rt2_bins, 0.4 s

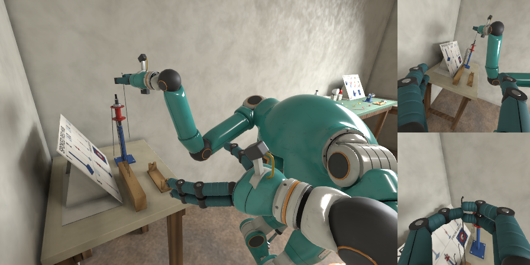R 650 -243 433, 68 -73 -6, -73 -68 -2, 0, tips 0 -9 129, 12 4 130, -12 4 131. L 450 239 329, 51 -85 -11, -82 -52 21, 126, tips 0 75 145, 12 -74 147, -12 -74 147. Base. Camera 534 548 525, -20 -91 -37, -98 21 2

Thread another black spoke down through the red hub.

0 140 70 174 135 133 111 255 128 128 128 128 128 128 128 128 128 128 128 128 128 128 128 0 128 128 128 128 128 128 128 128 128 128 128 128
